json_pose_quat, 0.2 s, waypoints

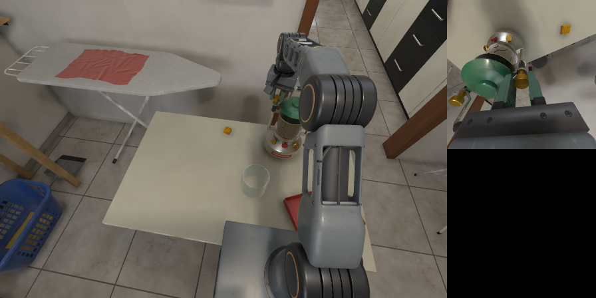R 627 69 291, -1 0 -100, 29 96 -1, 25. Base. Camera 10 178 812, 56 8 -83, 15 -99 0
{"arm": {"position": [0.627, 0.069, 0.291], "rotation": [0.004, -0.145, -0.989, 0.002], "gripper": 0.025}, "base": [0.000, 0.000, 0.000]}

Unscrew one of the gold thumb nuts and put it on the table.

{"arm": {"rotation": [0.005, -0.132, -0.991, 0.002], "gripper": 0.000}, "base": [0.000, 0.000, 0.001]}
